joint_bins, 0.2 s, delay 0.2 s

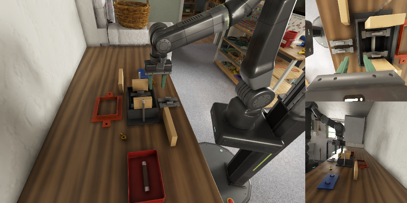R joints -15 23 89 0 67 87, 500 51 94, 0 0 -100, 95 31 0, 44. Torso joints 462. Base. Camera 435 614 502, 11 -74 -67, -98 -17 3

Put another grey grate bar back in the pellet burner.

128 129 140 128 115 128 103 128 128 128 128
